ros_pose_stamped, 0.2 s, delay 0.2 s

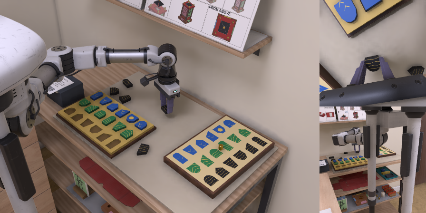R 782 -146 857, 1 0 -100, 47 88 0, 35. Base. Camera -192 -720 1722, 68 42 -61, 53 -85 1
pose: {position: {x: 0.7824, y: -0.1456, z: 0.8570}, orientation: {x: 0.242, y: 0.970, z: 0.000, w: 0.005}}
gripper: {position: 0.0349}
base: {forward: 0.0000, left: 0.0000, turn_left: 0.000}

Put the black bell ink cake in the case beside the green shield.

pose: {position: {x: 0.7221, y: -0.0486, z: 0.8693}, orientation: {x: 0.204, y: 0.979, z: 0.000, w: -0.002}}
gripper: {position: 0.0290}
base: {forward: -0.0002, left: 0.0000, turn_left: 0.000}
